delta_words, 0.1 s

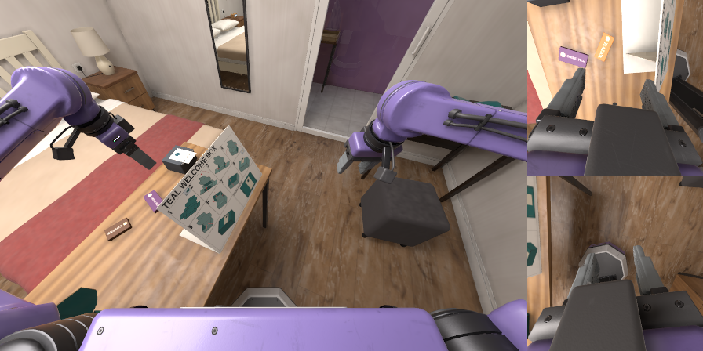R 240 363 311, 0 97 22, 100 0 -1, 50. L -351 363 351, 13 98 16, 81 -1 -59, 79. Base. Head 0 52. Camera 716, 0 79 62, 100 0 0

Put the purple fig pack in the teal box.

R right 0 L left 39 down 43 away 12 cw 13 tipleft 1 B500500500 E500500
